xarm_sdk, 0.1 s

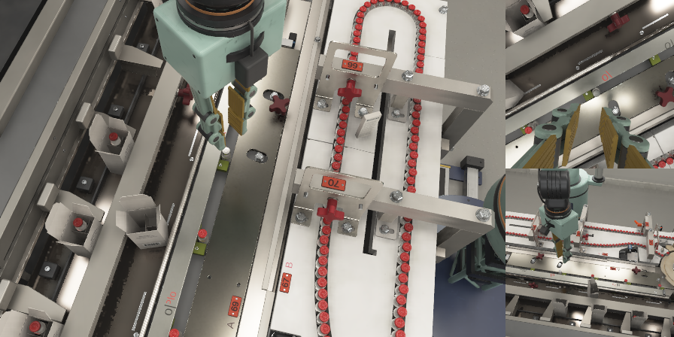R 710 136 122, 0 1 -100, -59 -80 -1, 29. Camera 610 475 709, 7 -43 -90, -98 -22 3
arm.set_servo_cartesian([709.9, 136.3, 122.4, -179.6, 0.6, -36.5])
arm.set_gripper_position(142)

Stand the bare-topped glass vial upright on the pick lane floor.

arm.set_servo_cartesian([711.2, 122.2, 80.4, -180.0, 0.3, -42.0])
